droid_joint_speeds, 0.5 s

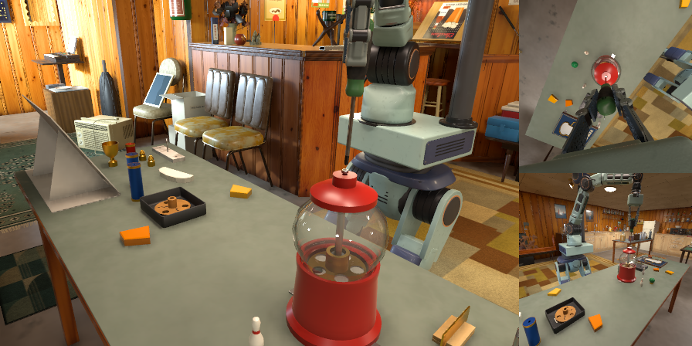R joints -20 22 20 72 -7 88 77, 460 279 456, 1 0 -100, -62 -78 0, 30. Torso joints 379. Base. Camera 864 665 486, -51 -78 -36, -84 55 0

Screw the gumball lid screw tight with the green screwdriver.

[0.26, 0.05, 0.41, 0.01, -0.16, 0.02, -1.99, 1.00, 0.002, 0.000, 0.000, 0.000]
